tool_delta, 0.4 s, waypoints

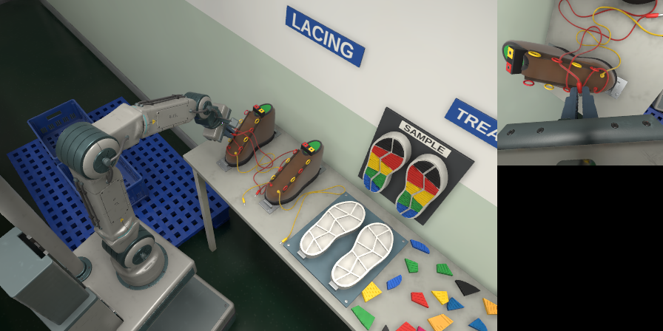R -64 890 819, 37 87 33, -29 45 -85, 7. Camera 1034, 0 79 61, 100 0 0

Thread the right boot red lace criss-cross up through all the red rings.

R465584508477479433493
